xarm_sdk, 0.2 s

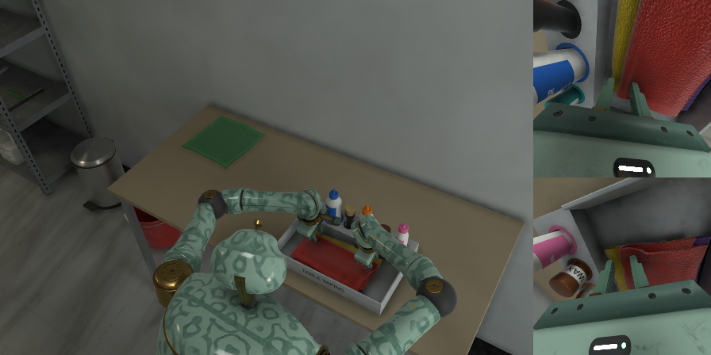R 604 -91 55, 27 0 -96, -96 0 -27, 28. L 604 111 53, 26 1 -96, -96 1 -26, 28. Base. Camera -312 -472 1379, 55 46 -70, 58 -81 -8
right.set_servo_cartesian([604.0, -91.3, 54.8, -164.5, 0.1, -89.7])
right.set_gripper_position(214)
left.set_servo_cartesian([603.9, 111.2, 53.1, -164.8, 0.8, -90.4])
left.set_gripper_position(216)
base.move(0.0, 0.0, 0.0)

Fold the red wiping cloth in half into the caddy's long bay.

right.set_servo_cartesian([603.6, -91.3, 60.1, -164.5, 0.1, -89.7])
right.set_gripper_position(215)
left.set_servo_cartesian([603.5, 110.2, 58.4, -164.8, 0.9, -90.5])
left.set_gripper_position(217)
base.move(0.0, -0.1, 0.0)
